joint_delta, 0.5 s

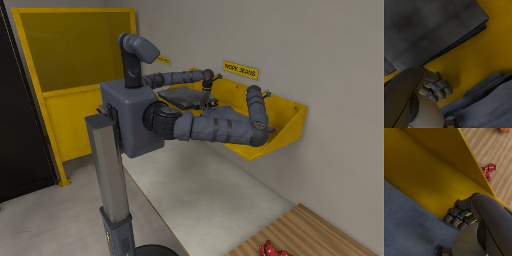R joints 80 42 -72 91 74 -105 140, 580 -223 1246, 11 48 -87, -3 -87 -49, 40, tips 15 20 124, 21 74 125, 4 74 125, -13 74 122, -27 77 109. L joints 85 29 -77 81 75 -102 140, 609 138 1247, 7 -49 -87, -4 -87 49, 40, tips 15 -19 124, 21 -74 126, 4 -74 125, -12 -75 122, -28 -76 109. Torso joints 940. Base. Camera -347 -921 1832, 54 71 -45, 80 -60 1

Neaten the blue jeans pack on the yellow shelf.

R583510436493540488494499t500500500i500500500m500500500r500500500l500500500 L545503488492518463487499t500499500i500500500m500500500r500500500l500500500 T496 B500500500
